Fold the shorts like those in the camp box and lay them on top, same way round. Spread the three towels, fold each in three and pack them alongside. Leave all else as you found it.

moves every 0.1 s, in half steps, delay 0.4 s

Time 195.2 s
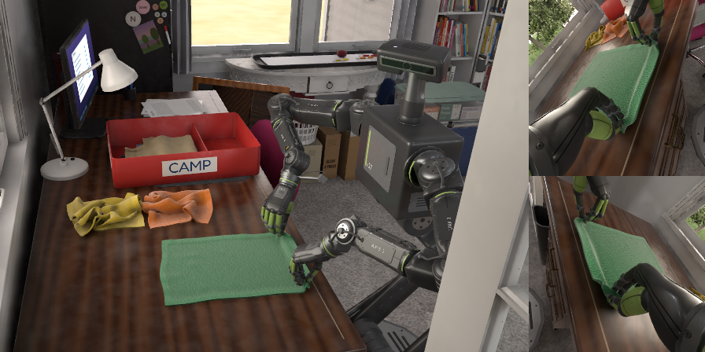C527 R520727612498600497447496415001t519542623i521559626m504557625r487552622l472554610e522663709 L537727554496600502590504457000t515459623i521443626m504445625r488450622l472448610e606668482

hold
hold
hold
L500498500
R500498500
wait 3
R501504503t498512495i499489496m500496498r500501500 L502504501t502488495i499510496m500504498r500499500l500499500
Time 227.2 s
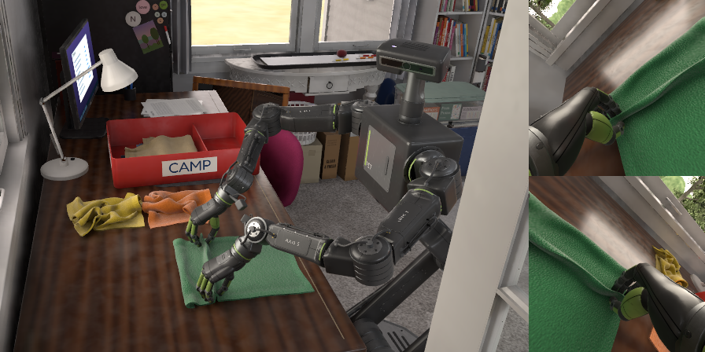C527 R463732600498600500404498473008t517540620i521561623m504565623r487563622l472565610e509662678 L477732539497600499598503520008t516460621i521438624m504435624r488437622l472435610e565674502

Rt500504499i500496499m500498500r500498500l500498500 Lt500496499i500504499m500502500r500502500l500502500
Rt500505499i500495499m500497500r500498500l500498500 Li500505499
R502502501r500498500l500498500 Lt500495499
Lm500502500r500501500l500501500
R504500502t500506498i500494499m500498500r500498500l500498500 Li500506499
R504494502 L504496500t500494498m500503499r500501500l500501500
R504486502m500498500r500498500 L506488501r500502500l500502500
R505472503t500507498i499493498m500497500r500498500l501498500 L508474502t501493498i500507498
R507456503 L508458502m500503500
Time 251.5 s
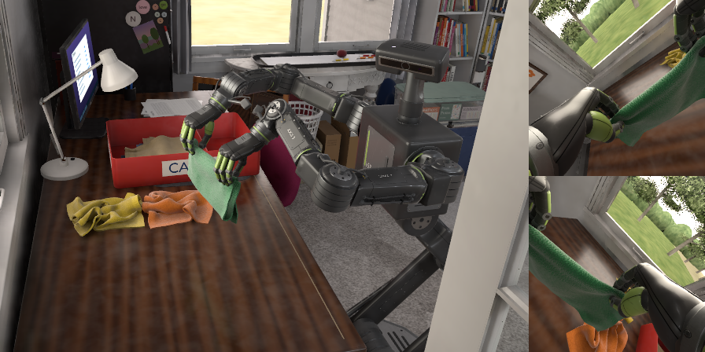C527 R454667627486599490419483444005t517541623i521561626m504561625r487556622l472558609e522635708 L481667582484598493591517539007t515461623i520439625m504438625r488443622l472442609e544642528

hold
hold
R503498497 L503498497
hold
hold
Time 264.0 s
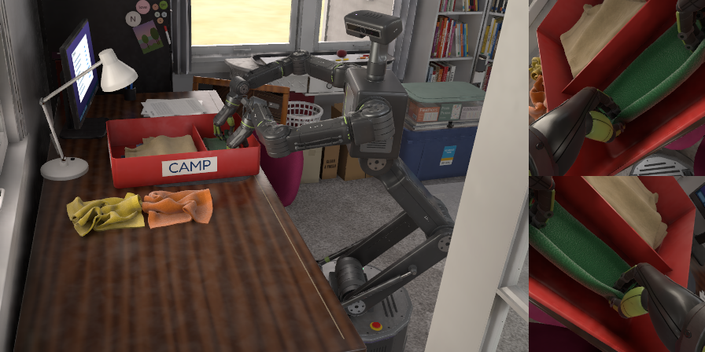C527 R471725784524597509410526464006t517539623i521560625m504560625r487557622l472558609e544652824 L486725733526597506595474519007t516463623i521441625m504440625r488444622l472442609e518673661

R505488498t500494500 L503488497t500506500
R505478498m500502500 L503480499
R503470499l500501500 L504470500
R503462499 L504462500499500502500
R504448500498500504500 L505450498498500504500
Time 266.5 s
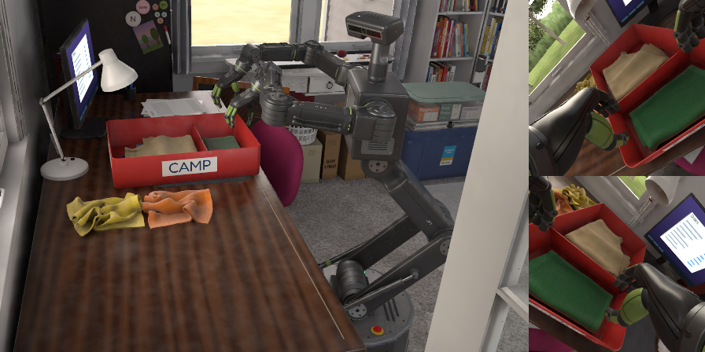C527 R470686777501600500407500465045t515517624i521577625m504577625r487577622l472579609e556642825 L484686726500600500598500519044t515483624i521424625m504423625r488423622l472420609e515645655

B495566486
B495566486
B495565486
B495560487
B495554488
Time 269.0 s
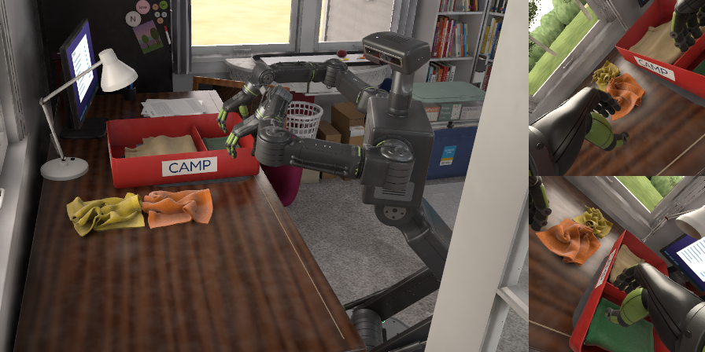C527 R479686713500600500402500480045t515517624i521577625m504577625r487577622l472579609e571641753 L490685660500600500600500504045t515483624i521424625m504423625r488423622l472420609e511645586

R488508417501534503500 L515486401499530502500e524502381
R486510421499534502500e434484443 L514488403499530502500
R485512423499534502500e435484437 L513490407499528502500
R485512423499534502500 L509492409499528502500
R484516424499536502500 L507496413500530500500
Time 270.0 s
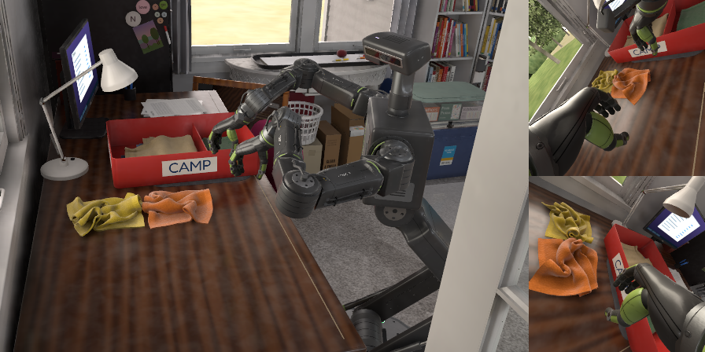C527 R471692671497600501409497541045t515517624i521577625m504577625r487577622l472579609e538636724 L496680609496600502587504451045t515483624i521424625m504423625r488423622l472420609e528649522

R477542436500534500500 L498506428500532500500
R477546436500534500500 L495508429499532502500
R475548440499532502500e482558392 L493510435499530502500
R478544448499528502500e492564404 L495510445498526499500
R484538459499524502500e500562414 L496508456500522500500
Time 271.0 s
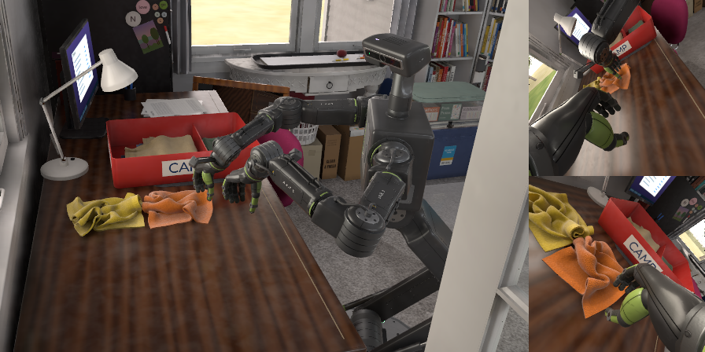C527 R459713639499600502445498583045t515517624i521577625m504577625r487577622l472579609e524654676 L494684575498600504552504415045t515483624i521424625m504423625r488423622l472420609e556654501

hold
hold
hold
L502498505
R503496503
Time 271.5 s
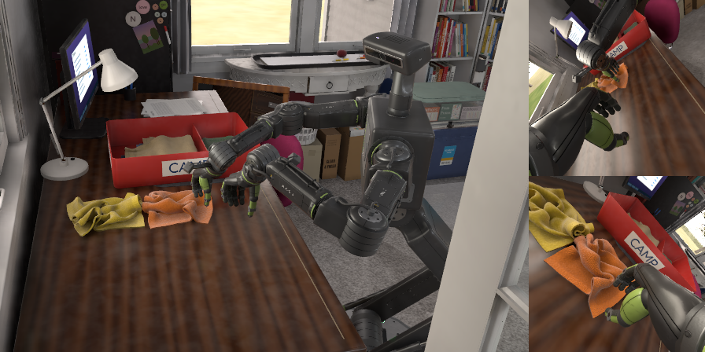C527 R458715638499600502449498586045t515517624i521577625m504577625r487577622l472579609e525657669 L494685573498600503549504413045t515483624i521424625m504423625r488423622l472420609e558653500

hold
L503496503
hold
hold
R503510503499504502500
R503522503499510502500
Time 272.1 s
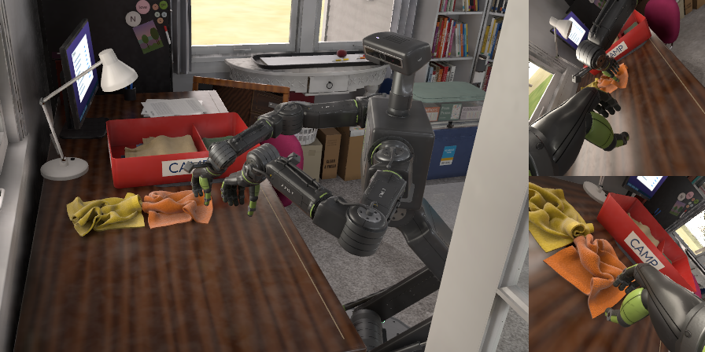C527 R458715638499600502448497586045t515517624i521577625m504577625r487577622l472579609e525656669 L494685574498600503549504413045t515483624i521424625m504423625r488423622l472420609e557653500

R505536504500518500500e511536467
R505542504500520500500e511542457
R505540504500518500500
R503528503502514501500 L504498502
R505514504
hold
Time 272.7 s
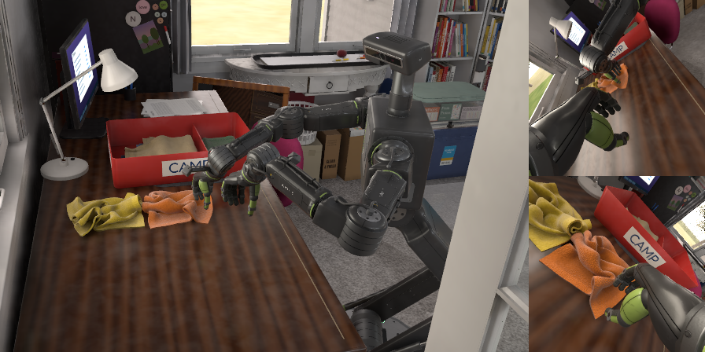C527 R458719638499600502455497589045t515517624i521577625m504577625r487577622l472579609e526660666 L494684574498600503549504413045t515483624i521424625m504423625r488423622l472420609e557653500

hold
hold
R502508501
R502520501
R504526502
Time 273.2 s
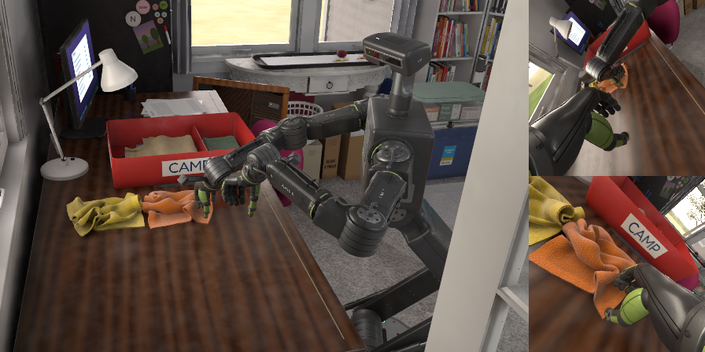C527 R458726639499600503464497593045t515517624i521577625m504577625r487577622l472579609e528665660 L494685574498600503549504413045t515483624i521424625m504423625r488423622l472420609e557653500

R503522503
R504512502
hold
hold
hold
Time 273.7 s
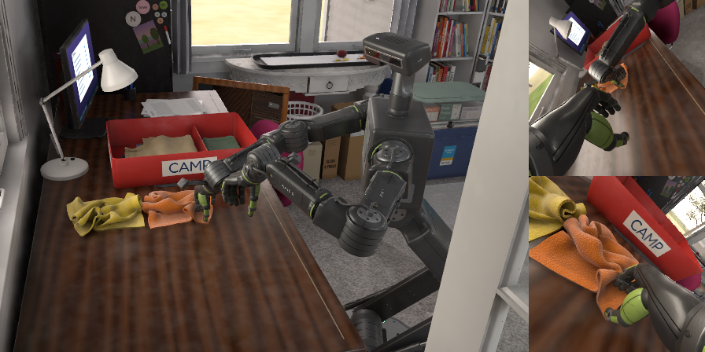C527 R458730639499600503464497593045t515517624i521577625m504577625r487577622l472579609e530667658 L494685574498600503549504413045t515483624i521424625m504423625r488423622l472420609e557653500

Rt500505500i500496500m500495500r500496500l500495500
hold
R504506502i500495500
Rt501504500i500499500m500499500r500495500l500496500
Rt501511498i500496499m500498499
Rt502518497i500493499m500496499l500497500
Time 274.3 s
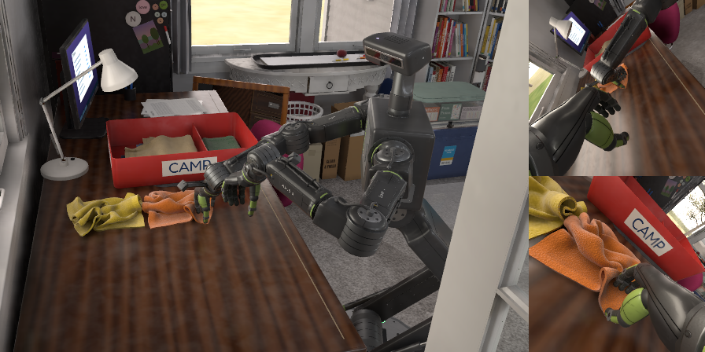C527 R458731639499600503464497593042t515518624i521575625m504575625r487575622l472577609e530668657 L494685574498600503549504413045t515483624i521424625m504423625r488423622l472420609e557653500

Ri500492499r500498500
Rt501512498i500493499m500496500r500497500l501497500
Rt501507498i500494499m500495500r500496500l501496500
R506502501498500499500t500505499i500494499m500495500r500496500l500495500
Rt500504499m500496500r500496500l500496500
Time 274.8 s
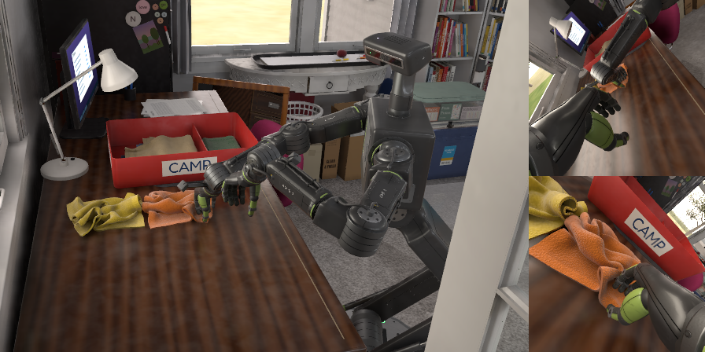C527 R458732639499600503464497593028t515527623i521570625m504571624r487569622l472572609e530668656 L494685574498600503549504413045t515483624i521424625m504423625r488423622l472420609e557653500

R504502500t500503499i500496499m500497500r500497500l500496500
Rt500504499i500496500m500497500r500497500l500497500
Rm500497500r500497500l500497500
Rt500504499i500496499m500497500
Rt500505499i500495499m500497500r500498500l500498500
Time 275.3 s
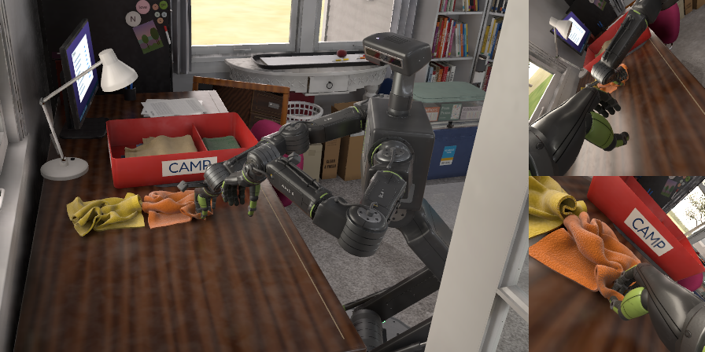C527 R458732639499600503464497593008t516540621i521562623m504564624r487564622l472566609e530668657 L494685574498600503549504413045t515483624i521424625m504423625r488423622l472420609e557653500

Rr500498500
Rm500497500l500498500
Rt500506498i499495499m500497500r500498499
Ri499494499
R506498501t500507498m500497500r500498500l500499500
R509490500498498499500i500494498m500497499l500499500
R515482500498494499500t500508497i500494498m500496499r500498500l500498500
R521472503500492500500t500509497i500493498m500496499
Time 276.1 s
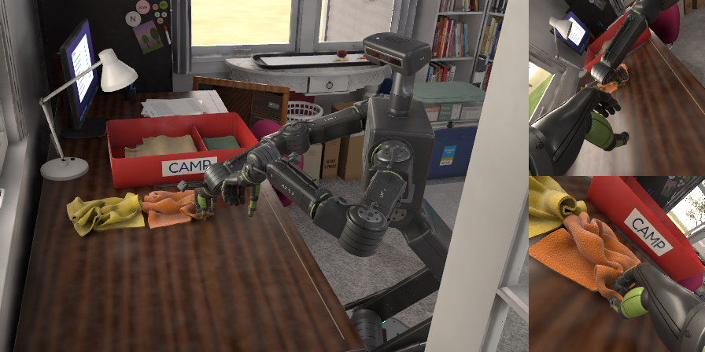C527 R458732639499600503464496593004t517541621i521560624m504561624r487559622l472560609e530668656 L494685574498600503549504413045t515483624i521424625m504423625r488423622l472420609e557653500

R531470505500488500500
R543476507500484500500r500499500l500499500
R555484510500480500500i500492498r500499500
R566488511498480499500t500509497m500496499l500499500
R574490512498480499500r500499500e498492570
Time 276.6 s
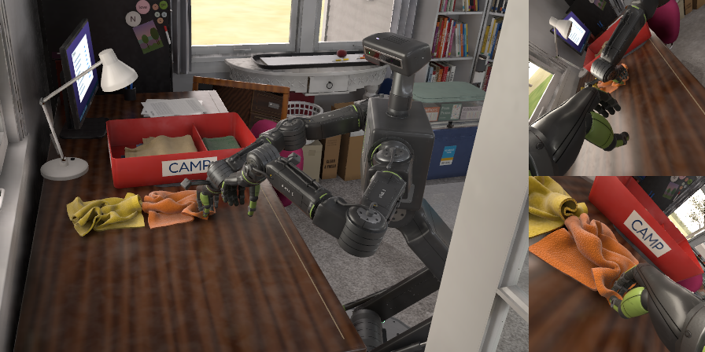C527 R460729639499600503461497592003t516541622i521560625m504559624r487557622l472558609e528667665 L494685574498600503549504413045t515483624i521424625m504423625r488423622l472420609e557653500

R578492512500480500500t500510496i499492497r500499500l500499500
R576494513501480498500t500511496m500496499r500498500l500499500
R572498511501482498500
R569498512501486498500e503484532
R567498513501488498500i500491497l501499500e502476529
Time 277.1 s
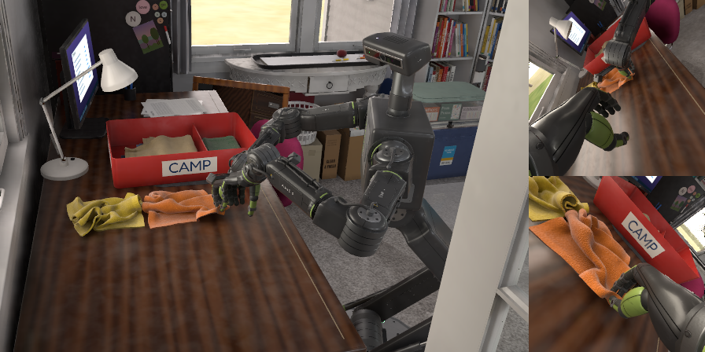C527 R477724641498600502444497583003t517541622i521559625m504558625r487555622l472557609e526665689 L494685574498600503549504413045t515483624i521424625m504423625r488423622l472420609e557653500

R564498514500490500500e502476525
R567500513498490499500e501476521
R567500513499490497500m501496498e501478521
R566500515501488498500
R566500515500488500500
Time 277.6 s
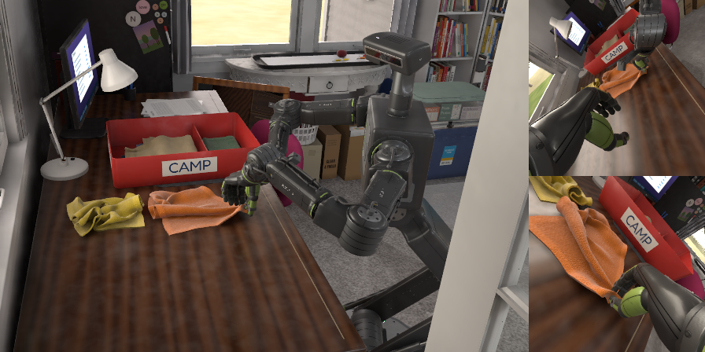C527 R496724644498600502433497574002t517541622i521559625m504558625r487554622l472556609e527662698 L494685574498600503549504413045t515483624i521424625m504423625r488423622l472420609e557653500

R566500515500490500500t499511496
R559500514501492498500
R547500513501492498500
R530500507
hold
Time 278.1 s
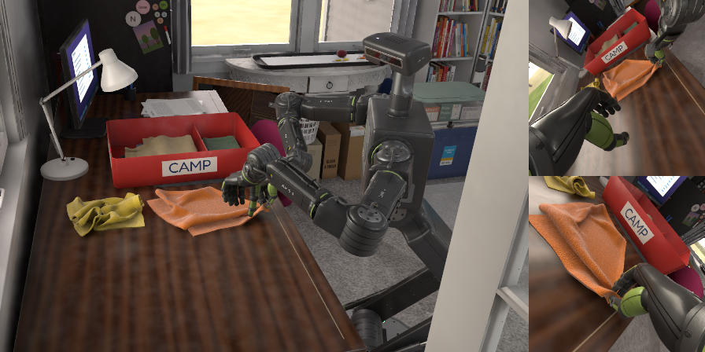C527 R513724647497600501425497566002t518541622i521559625m504557625r487554622l473555609e528660704 L494685574498600503549504413045t515483624i521424625m504423625r488423622l472420609e557653500

R504498502
hold
hold
hold
L491506520504506502500
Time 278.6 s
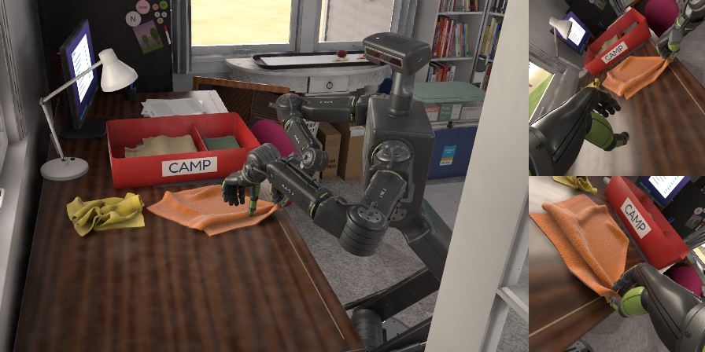C527 R522725649498600502422497563002t518541622i521559625m504557625r487554622l473555609e528661705 L494685574498600503549504413045t515483624i521424625m504423625r488423622l472420609e557653500

L478518538510512502500
L465534556514518504500
L455540569517522506500
L455544574519526507500
L456544570521526507500e448536540
L462544564521524507500e451538543
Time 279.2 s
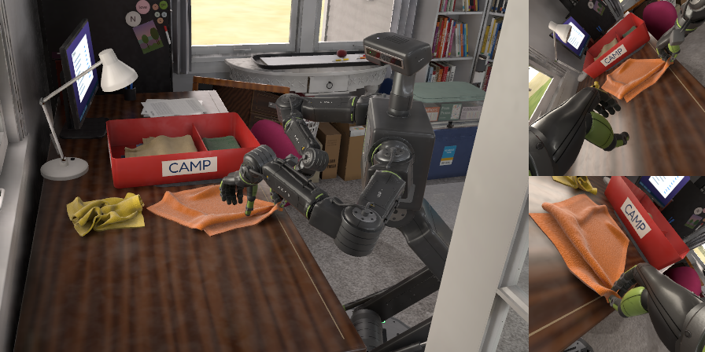C527 R522725649498600502422497563002t518541622i521559625m504557625r487554622l473555609e528661705 L490688579497600508543508410045t515483624i521424625m504423625r488423622l472420609e551656503

L468542560521524507500e457542544
L472544555519524507500
L476542551519524507500
L480544548515520505500
L483542545510514502500
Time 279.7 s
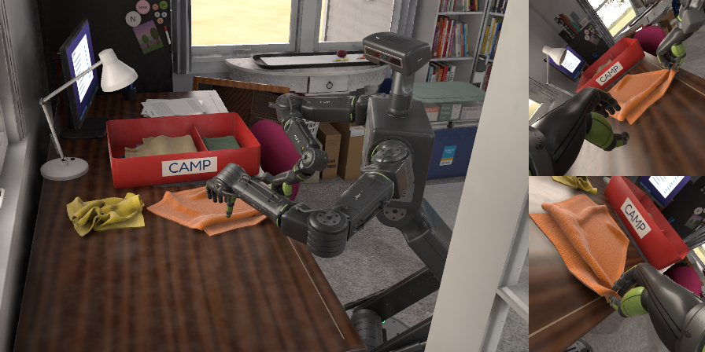C527 R521725649498600502423497563002t518541622i521559625m504557625r487554622l473555609e528661705 L479699596496597525523525406045t515483624i521424625m504423625r488423622l472420609e539664512

L487540542508512502500
L489540539508512502500
L488540534506512501500
L491540529506510501500
L494532522506508501500
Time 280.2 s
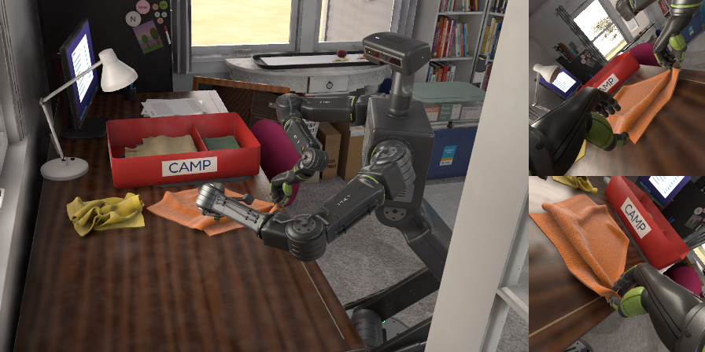C527 R522725649498600502422497563002t518541622i521559625m504557625r487554622l473555609e528661705 L472711610499592540503540408045t515483624i521424625m504423625r488423622l472420609e530676526

L498522514504506500500
L498508508
hold
hold
hold
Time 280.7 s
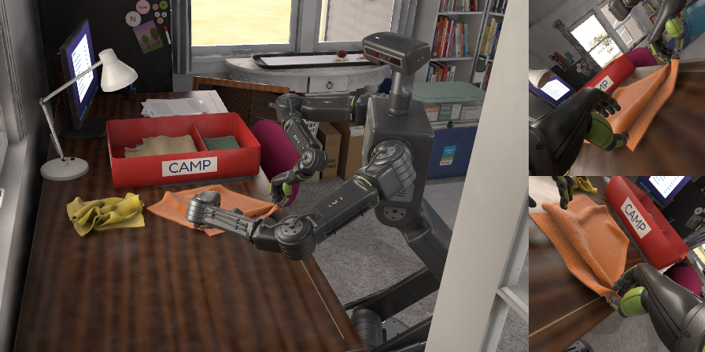C527 R522725649498600502422497563002t518541622i521559625m504557625r487554622l473555609e528661705 L469722619504588547493547412045t515483624i521424625m504423625r488423622l472420609e525685539

hold
hold
L500496500
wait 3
L502508501e497498503
L503520499
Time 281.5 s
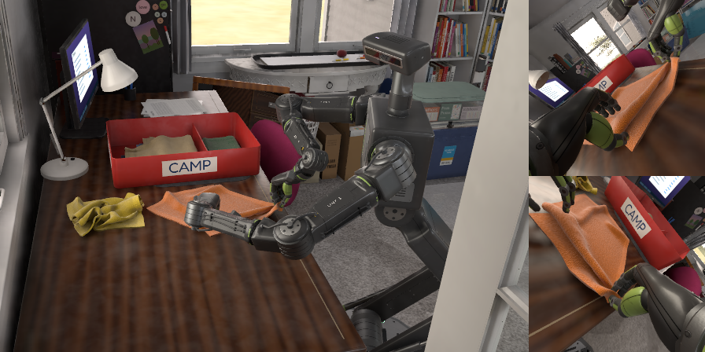C527 R522725649498600502422497563002t518541622i521559625m504557625r487554622l473555609e528661705 L469723619504588547493547412045t515483624i521424625m504423625r488423622l472420609e525685539

R502498501 L503524497
L504522500
L504512502
hold
hold
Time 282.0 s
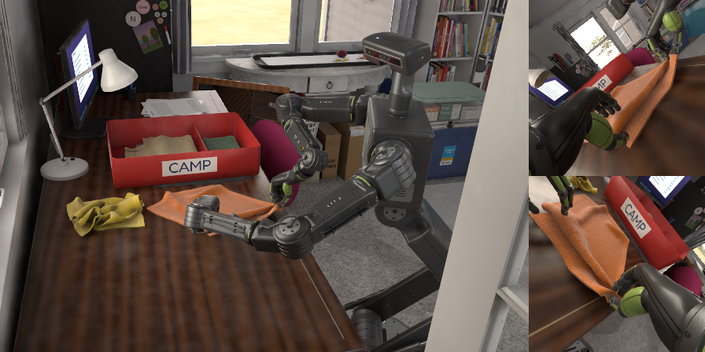C527 R522725649498600502422497563002t518541622i521559625m504557625r487554622l473555609e528661705 L469727619504588547493547412045t515483624i521424625m504423625r488423622l472420609e525685540

L507502494500498500500
L510500487500496500500t500502500
L516500479500492500500
L522500473500490500500t501504501
L525498470500488500500t501504501
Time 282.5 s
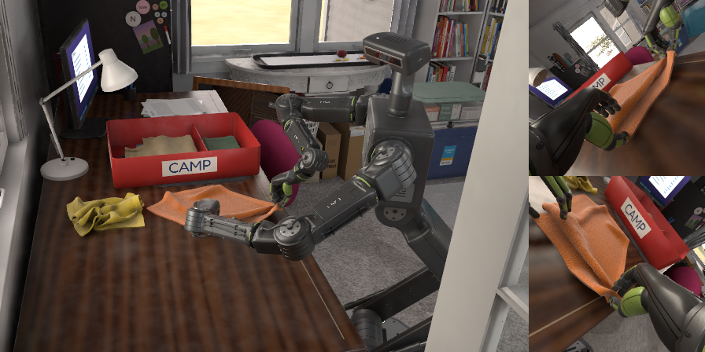C527 R522725649498600502422497563002t518541622i521559625m504557625r487554622l473555609e528661704 L469728619504588547493547412043t515482624i521424625m504423625r488423622l472420609e526686540

L526498472498488499500t501505501
L528500473496488500500
L527502475496490500500t501505500
L523502480496492498500
L517502488498494499500
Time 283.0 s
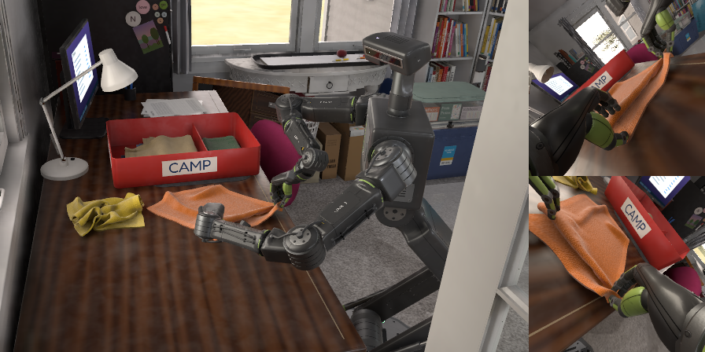C527 R522725649498600502422497563002t518541622i521559625m504557625r487554622l473555609e528661705 L473728613500588547500547412043t515482624i521424625m504423625r488423622l472420609e531687531

L511502494498496499500
Lt502504501
hold
Lt502505501
L504502502498500499500
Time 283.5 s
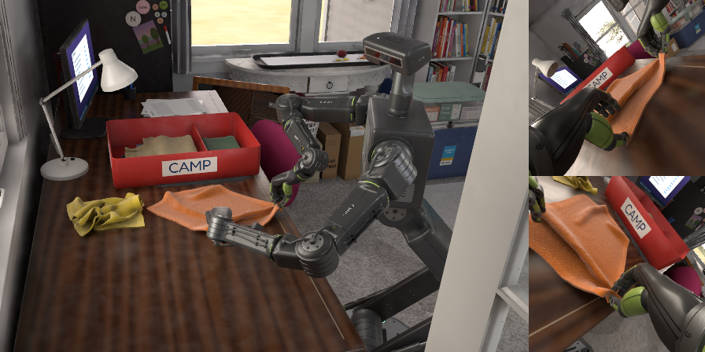C527 R522725649498600502422497563002t518541622i521559625m504557625r487554622l473555609e528661705 L478728607496590544508544411044t515483624i521424625m504423625r488423622l472420609e538685522

L506504501489498499500e493482497
L509506500477498498500
L511506501470498497500t502506500
L510508502470498497500
L508508502471498495500
L505508503471496495500t501505500
